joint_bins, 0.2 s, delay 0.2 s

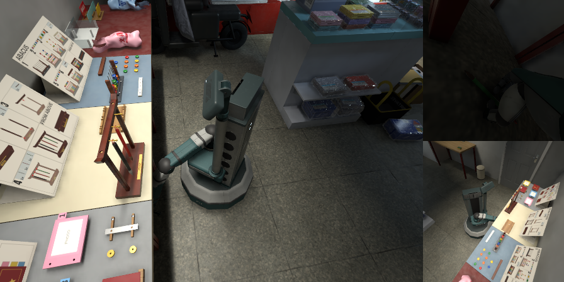R joints -66 93 65 -16 -11, 306 567 3, 12 -3 -99, 26 97 0, 9, tips 17 30 106, 18 64 107, 6 43 75. Torso joints 97. Base. Camera -275 737 1576, 25 -55 -80, -89 -46 4

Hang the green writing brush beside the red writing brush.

128 129 127 128 128 24 128 128 128 128 128 128 128 128 128 128 128 128 128
